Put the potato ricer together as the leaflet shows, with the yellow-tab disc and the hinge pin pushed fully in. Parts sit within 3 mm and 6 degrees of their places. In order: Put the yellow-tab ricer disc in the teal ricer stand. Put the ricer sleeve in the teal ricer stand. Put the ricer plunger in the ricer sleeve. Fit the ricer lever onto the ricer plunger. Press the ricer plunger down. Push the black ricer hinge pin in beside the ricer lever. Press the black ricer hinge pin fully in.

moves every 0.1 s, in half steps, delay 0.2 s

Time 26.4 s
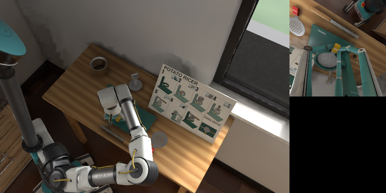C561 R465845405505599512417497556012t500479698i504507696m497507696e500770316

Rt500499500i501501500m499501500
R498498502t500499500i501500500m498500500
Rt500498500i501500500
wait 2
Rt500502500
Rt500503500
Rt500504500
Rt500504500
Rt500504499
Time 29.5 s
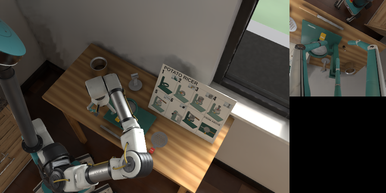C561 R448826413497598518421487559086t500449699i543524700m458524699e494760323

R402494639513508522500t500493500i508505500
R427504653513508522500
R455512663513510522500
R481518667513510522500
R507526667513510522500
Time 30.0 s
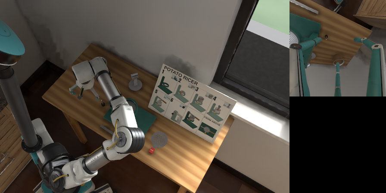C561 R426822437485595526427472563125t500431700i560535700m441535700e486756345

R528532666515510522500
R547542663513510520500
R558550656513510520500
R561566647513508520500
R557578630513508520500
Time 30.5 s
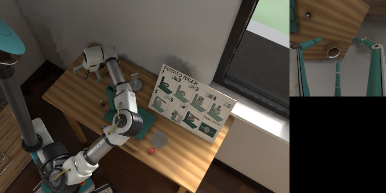C561 R426827470473590534437457564125t500431700i560535700m440535700e484767365

R538586599510506516500
R516582567507506509500
R501558535505504505500
R496532516
hold
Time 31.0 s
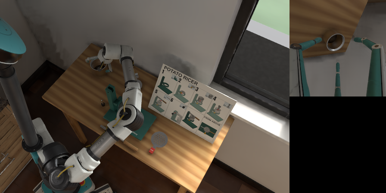C561 R435841494464584541446446564125t500431700i560535700m440535700e485786378

hold
hold
hold
R487522504
R480544509
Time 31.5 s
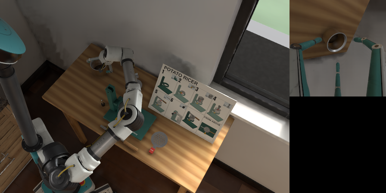C561 R435845496464583543447444564125t500431700i560535700m440535700e485788379

R473566516
R473572518
R477570519
R480560515
R486544512
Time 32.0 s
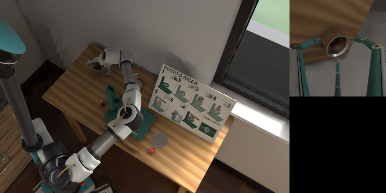C561 R432855498464583542447444564125t500431700i560535700m440535700e485792382

R491530509
R493516505
hold
hold
Rt500503500i499499500m502498500
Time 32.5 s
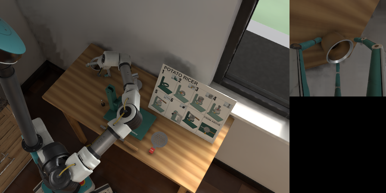C561 R430862500464583542447444564125t500431700i560535700m440535700e483797384

Rt500505500i497498500m504497500
Rt500505500
Rt500505500i496498500m504498500
Rt500505500i496498500m504498500
Rt500505500i496498500m504498500
Rt500499500i496498500m504498500
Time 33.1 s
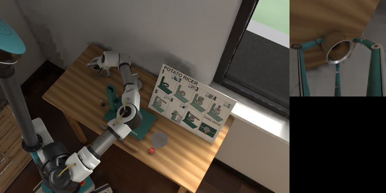C561 R430863500464583543447444564116t500437700i557533700m445532700e483797384

Rt500498500i496498500m504498500
Rt500498500i496497500m504497500
Ri496497500m504497500
Ri496497500m499500500
Rt500503500m504498500
Rt500516500i482490499m519490499
Rt500529497i465480494m537480494
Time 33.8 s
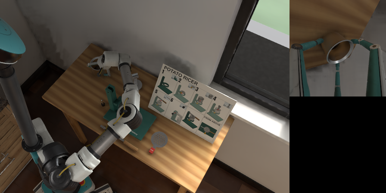C561 R430863500464583543447444564105t500438700i549528700m450528700e483797384

Rt500538494i452474488m548474488
Rt500534495
Rt500531496i453475488m546474488
Rt500529496i453475487m547474487
hold
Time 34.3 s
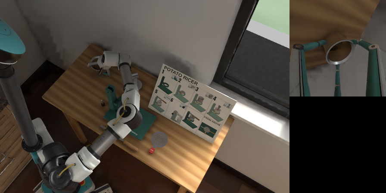C561 R430862500464583542447445564091t500448698i545525699m455526699e483797384

hold
R500474500
R508444501500500500500
R535414499498502498500i453477488m548476488
R566396494496504497500i452479488m548480488
R595394486497506495500
R614400479495508495500
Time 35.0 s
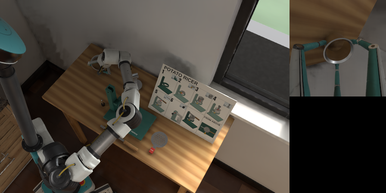C561 R431857500465584542446445564088t500450698i545523699m455523699e483794384

R624408468495508495500i451480488m549480488
R627416460495508495500
R625420446495506495500
R621424435495506495500i450480487m549481487
R615428420493508495500
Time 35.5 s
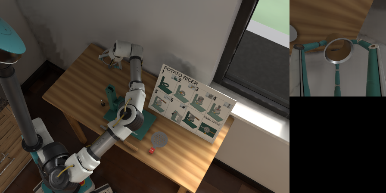C561 R453838496469586541448449568088t500451698i545524699m455524699e486786377

R607432409493508495500
R593434393493508495500t500525497i451481488m550481487
R580440381493506495500
R562444368493506495500
R545450359493506495500t500524497i451482488m549482488
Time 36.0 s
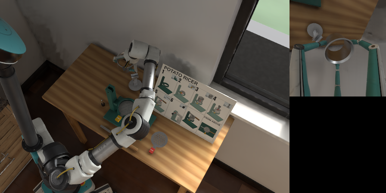C561 R476825480473588539450453573088t500451698i545525699m455524699e492779364

R526458350493508495500e532470369
R509468346492508497500e526474364
R491480345492508497500t500522498i451482488m550482488e520480364
R477494345492506497500e516492363
R463514353492506497500e511500370
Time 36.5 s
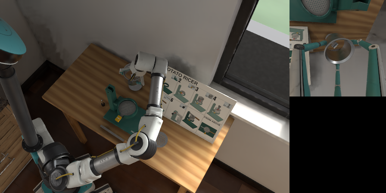C561 R486816453478591536452458577088t500452698i545525699m456525699e499773340

R456532364492506497500t500522497i450483488m551481487
R459552397492506497500
R470562433
R481552465t500521497m550482487
hold
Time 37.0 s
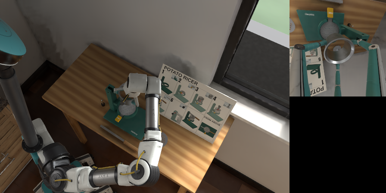C561 R480820425482592534455462581087t500452699i544525699m456526699e501772314

Ri449483487
hold
hold
Rt500520498i450483488m550484488
R498498502498500500500
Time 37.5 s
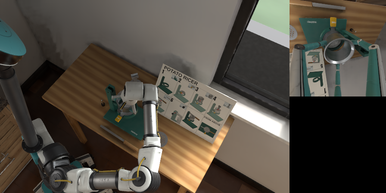C561 R478827420483593532456463582088t500452699i544526699m456526699e502775310

R498504500490500497500
R496510499485500492500t500519498i449484487m551483487
R496518499483500491500
R494522499487500492500
R496524499491500495500
R496522499
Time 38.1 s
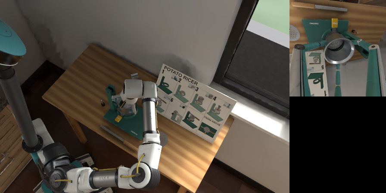C561 R478829420485595527455469584088t500452699i544526699m456526699e501773314

R498518500
R498512500t500514499i462484493m537484493
R498506500t500505500i486496499m513496499
Rt500499500i500501500m500501500
Ri501501500m499501500
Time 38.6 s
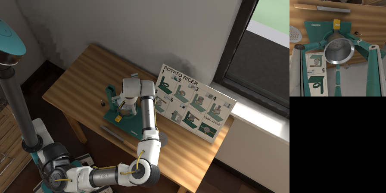C561 R478833420487597523454474585088t500451699i544526699m456526699e501773316

Rt500498500i501501500m499501500
Rt500498500i501501500m499501500
Rt500493500i504503500m496503500
Rt500489500i509505500m491505500
Rt500488500i510505500m490505500
Ri506502500m494503500
hold
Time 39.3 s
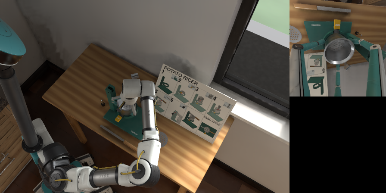C561 R478834419487597523454474585105t500442699i550531699m449530699e501773316

hold
Rt500500501
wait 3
R499470496
R501442492
R504414488
R504404488500496498500t500502500i498498500m503498500
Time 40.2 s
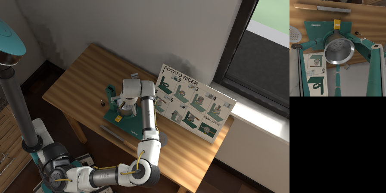C561 R478833419487597523454474585118t500435700i556533699m443533699e501773316

R503408496503480490500t500507500i493496500m507495500
R501422506507458481500t500511500i489494500m511493500
R498442524510440471500t500511500i489494500m511494500e489480521
R496462542511428465500t500511500i489494500m511494500e491484535
R496482556510422461500t500511500i490494500m511494500e491486547
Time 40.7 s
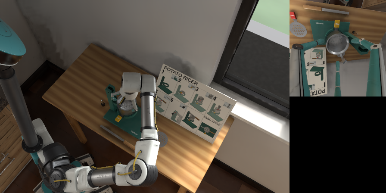C561 R480817418489597523447474581102t500442700i550529699m450528699e499768316

R495494562508420461500t500512500i490494500m510494500
R496504564506420458500t500501500i498499500m501499500
R495510564504420458500t500511498i487492498m513492498
R495514562502422458500t500503500i498499500m502499500
R495516562500422458500t500504500i498499500m502499500
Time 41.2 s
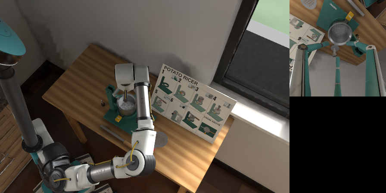C561 R480813428500597526410488542068t500458700i535520699m465520699e497765324

R495518562498422457500i503502501m497502501
R495520562496422457500t500501500
R495522560494422457500
R495524560494422457500
R495526560492422456500e489504549
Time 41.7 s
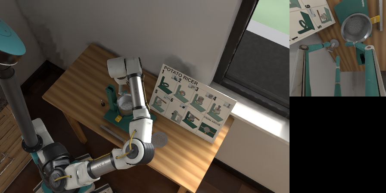C561 R481816440512595529402516490060t500463700i531518699m469518699e495765335

R495528560490422456500
R495528558486424456500
R494528556485424453500
R496532554483426453500
R496536554481426453500
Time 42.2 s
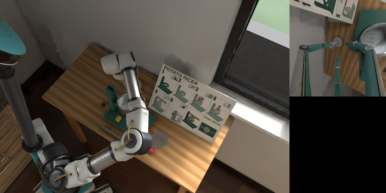C561 R482822452523592532428538442060t500464700i532518699m469518699e493766345

R498538552481428453500
R499540550479428452500
R499544546477428452500
R500548542475430454500
R501554535476438458500e489510533
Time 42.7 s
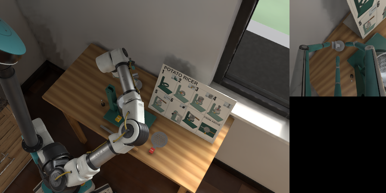C561 R483829462534587535478543413060t500464700i532518699m469518699e490767355

R502554525479450465500
R502540514487468476500
hold
hold
hold
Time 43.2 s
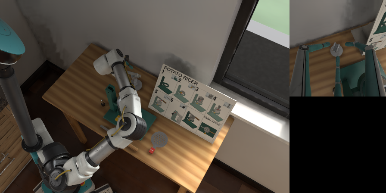C561 R484838469543583537524529407060t500464700i532518699m469518699e488769361

hold
R502518502498498500500
R505538505
R507552507
R507552509
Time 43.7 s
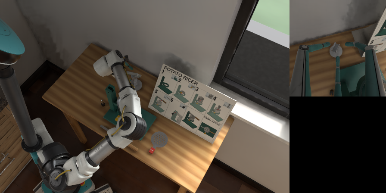C561 R485840469544582537528527408060t500464700i532518699m469518699e488769361

R503540507
R501526504
R502514502
hold
hold
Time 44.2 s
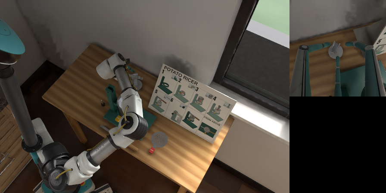C561 R486849471543582537528527408060t500464700i532518699m469518699e489773363

Rt500503500i498499500m502499500
Rt500505500i496498500m504498500
Rt500505500i496498500m504498500
Rt500505500i496497500m504498500
Rt500505500i496497500m504497500
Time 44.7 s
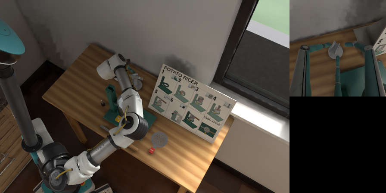C561 R486850471543582537528527408054t500467700i529517699m471517699e490774364

Rt500505500i496497500m504497500
Rt500499500i496498500m504497500
R496498499t500499500i496498500m504498500
Rt500498500i496498500m504498500
Ri496498500m504498500
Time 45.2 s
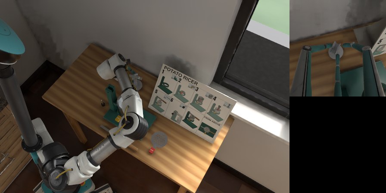C561 R486850471543582537528527408041t500471700i523513699m477513699e490774364

Ri496498500m504498500
Ri496498500m504498500
Ri496498500m504498500
Ri496498500m504497500
Ri496498500m499500500
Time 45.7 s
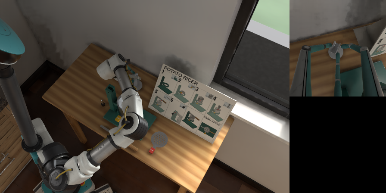C561 R486850471543582537528527408033t500470700i516510699m483510699e490774364

Ri496498500
Ri496498500
Ri496497500
Ri496497500
Rt500502499i499499499m502499499
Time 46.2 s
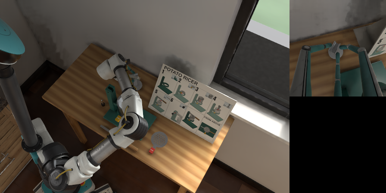C561 R486850471543582537528527408028t500470700i510506700m483510700e490774364

Rt500511497i489493495m512493496
Rt500524493i474485486m528484488
Rt500535487i462477476m538477479
Rt500536486i467474478m529479483
Rt500536487i469473479m533478480
Ri469472479
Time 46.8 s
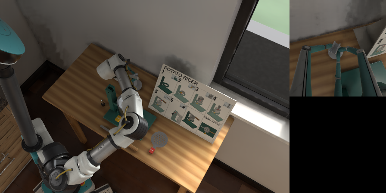C561 R486850471543582537528526408015t500474698i501507696m494507696e490774364

Rt500534488i470471479
hold
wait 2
Ri470470479
hold
Ri471469479
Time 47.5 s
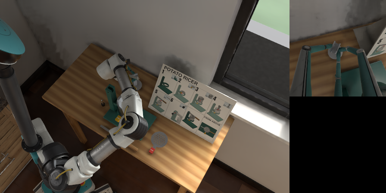C561 R486850471543582537528526408015t500474698i502506697m494507696e490774364

hold
hold
R496472501500502500500t500535487i472468479
R496442499500508498500
R494402497498518498500
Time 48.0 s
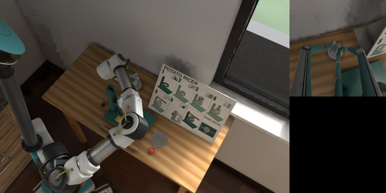C561 R486850471543582537528526408014t500474698i502506697m494506696e490774364

R491372491498528498500
R487354482496536499500i473467479
R484350469494540499500
R483350453494542499500e439430503
R481356439494542499500i474466479m532479480e442432493
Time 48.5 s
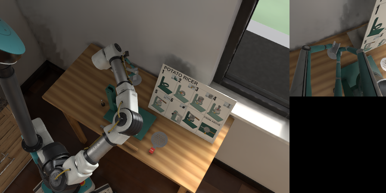C561 R486830469549582529514525404014t500474698i502506697m495506696e484766365

R479364424494542499500e448434482
R477374412494542501500e455440475
R475386399494542501500
R472398387494542501500t499535487i474466479m531480481
R472414377492542501500t499535487i474466480m531478480e464440444
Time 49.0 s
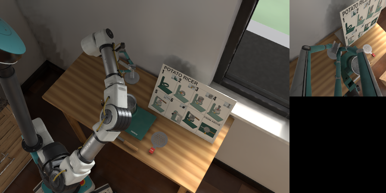C561 R483804454554583511487521403014t500474698i503505697m495506696e473753363

R471432370492542501500e471444437
R469460366492542501500t499535487i475465479m531481481e484456433
R471492372493540503500e503476440
R480528404493534503500
R487550441496526501500
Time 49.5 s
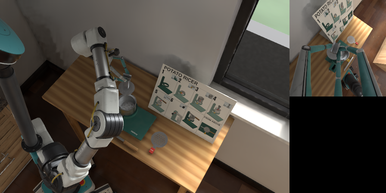C561 R478790429554584493461517410014t500474698i503505697m496506696e467742352

R492546473496516501500
hold
Ri475464480
R494500499500502500500
hold
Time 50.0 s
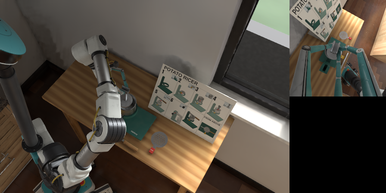C561 R476797418551584483448514416014t500474698i503505697m496506696e469742347

R496498501
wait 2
R496504501501508494500t499535487i476464479
R493512505502516488500
R491518507503522482500
R491524509503524480500e467488529
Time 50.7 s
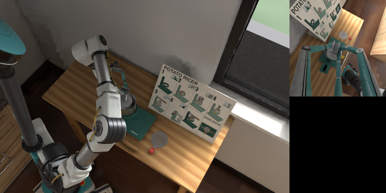C561 R476798418551584483447515416014t500474698i504505698m497506696e470742347

R493536505502518484500e466486521
R493548503501512490500e480492515
R494560499e498504512
R498568500e512514514
R498572500t499535488i475464480m528480481
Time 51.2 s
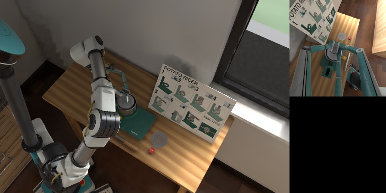C561 R475803419557579477439522424014t500474698i505504698m497506696e464740352

R496570499
R496558501
R496544501
R496526501
R496516499t500527491i476477485m521484486
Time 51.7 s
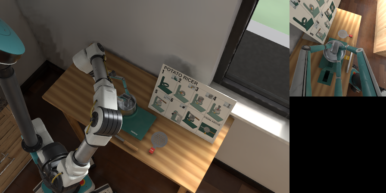C561 R475817419557578476438522425014t500473698i505504698m498506696e466743355

Rt500509498i493490496m507495496
Rt500499500i501500500m499500500
Rt500499500m499500500
Rt500499500i502501500m499501500
Rt500499500i502501500m498501500
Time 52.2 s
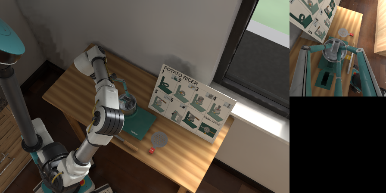C561 R475821419557578476438522425016t500472698i506504698m497507696e467744356

Rt500495500i506503500m492503501
Rt500488500i516508500m478509502
Rt500491501i518509501m481507502
Rt500497501m487504502
Rt500502501
